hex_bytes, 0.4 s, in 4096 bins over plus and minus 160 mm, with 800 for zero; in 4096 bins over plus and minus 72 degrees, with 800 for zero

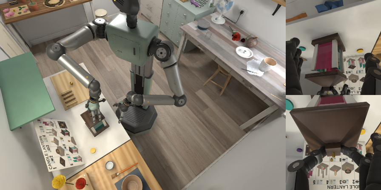R -352 1072 507, -29 93 -23, 65 1 -76, 23, tips 0 -21 144, 23 80 145, 0 19 146, -23 77 145. L -162 1136 544, -48 86 -15, 24 -4 -97, 126, tips 0 76 145, 23 -74 147, 0 -74 147, -23 -74 147. Base. Camera 2105, 3 84 53, 100 -3 0

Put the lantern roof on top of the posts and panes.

8028248217F47FF7F8EF18008008008008008008008008008008008007FD7FC800800800800000800800800800800800800800800800800800800800800
